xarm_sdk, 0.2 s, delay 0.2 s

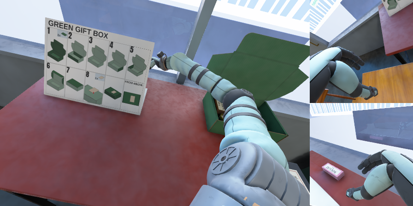R 631 -497 890, 44 63 -64, 81 -58 -2, 46, tips 12 10 105, 18 69 105, 3 68 105. L 457 358 1083, 0 0 -100, -94 35 0, 53, tips 13 -7 104, 18 -72 105, 3 -72 105. Base. Head -45 35. Camera 181 -63 1271, 42 -58 -70, -69 -71 17
right.set_servo_cartesian([631.5, -497.2, 889.7, -178.3, -50.5, 53.0])
right.set_gripper_position(484)
right.move_thumb(12.4, 10.2, 104.6)
right.move_index(18.0, 68.8, 105.5)
right.move_middle(3.3, 68.5, 105.5)
left.set_servo_cartesian([456.8, 358.4, 1082.8, -180.0, 0.1, -110.6])
left.set_gripper_position(555)
left.move_thumb(12.7, -6.7, 104.5)
left.move_index(17.8, -72.0, 105.4)
left.move_middle(3.1, -71.9, 105.3)
base.move(0.0, 0.0, 0.0)
head.move(-44.9, 35.1)

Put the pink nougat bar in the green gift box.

right.set_servo_cartesian([667.8, -495.2, 877.3, -178.4, -50.9, 53.8])
right.set_gripper_position(487)
right.move_thumb(12.5, 9.9, 104.6)
right.move_index(18.0, 69.3, 105.5)
right.move_middle(4.1, 68.8, 105.5)
left.set_servo_cartesian([456.8, 358.3, 1082.8, -180.0, 0.1, -110.6])
left.move_thumb(12.9, -6.9, 104.4)
left.move_index(17.9, -71.5, 105.2)
left.move_middle(3.2, -72.2, 105.4)
base.move(0.1, 0.0, 0.0)
